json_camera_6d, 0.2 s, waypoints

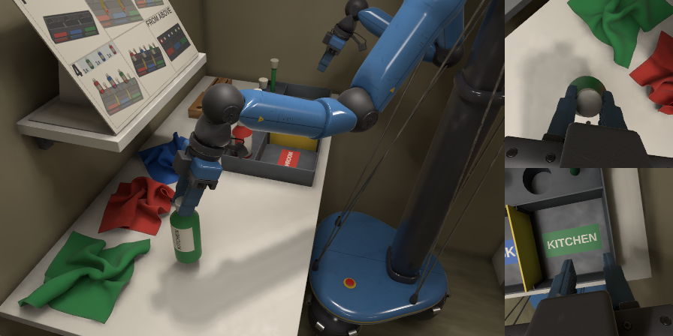R 260 -380 1369, -39 67 64, 25 -59 77, 36. L -138 72 741, -39 82 42, -42 -57 71, 30. Base. Camera 704, 3 -79 -62
{"right": {"position": [0.260, -0.380, 1.369], "rotation": [-0.887, -0.458, -0.060, 0.252, -0.588, 0.768], "gripper": 0.036}, "left": {"position": [-0.138, 0.072, 0.741], "rotation": [-0.819, -0.100, -0.566, -0.420, -0.569, 0.707], "gripper": 0.030}, "base": [0.000, 0.000, 0.000]}

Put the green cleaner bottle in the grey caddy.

{"right": {"position": [0.260, -0.381, 1.369], "rotation": [-0.886, -0.459, -0.070, 0.245, -0.590, 0.770], "gripper": 0.036}, "left": {"position": [-0.128, 0.036, 0.739], "rotation": [-0.818, -0.095, -0.567, -0.422, -0.570, 0.705], "gripper": 0.001}, "base": [-0.001, 0.000, 0.000]}
